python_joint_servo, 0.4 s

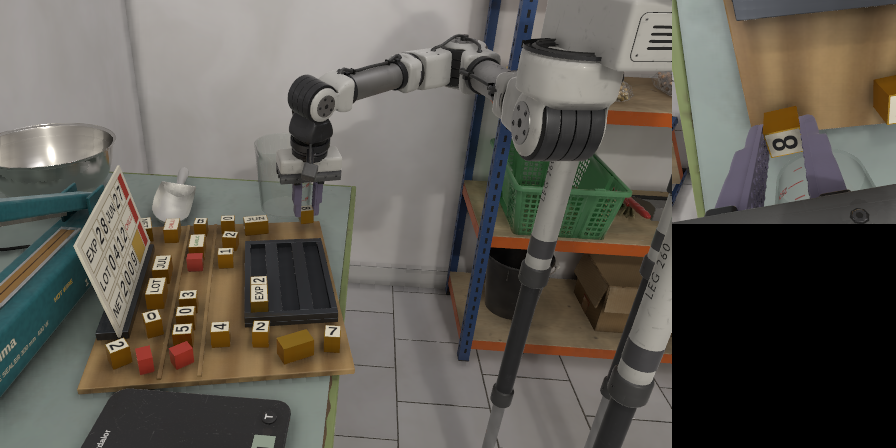R joints 93 91 -93 128 81 -90 117, 576 -224 52, 2 -15 -99, 99 13 0, 24. Torso joints 653. Base. Camera 669 707 521, -14 -87 -47, -99 14 3
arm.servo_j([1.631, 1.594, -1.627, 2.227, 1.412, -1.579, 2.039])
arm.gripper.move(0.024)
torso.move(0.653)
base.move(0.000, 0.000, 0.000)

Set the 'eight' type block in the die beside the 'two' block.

arm.servo_j([1.555, 1.605, -1.568, 2.209, 1.509, -1.597, 1.533])
arm.gripper.move(0.014)
torso.move(0.663)
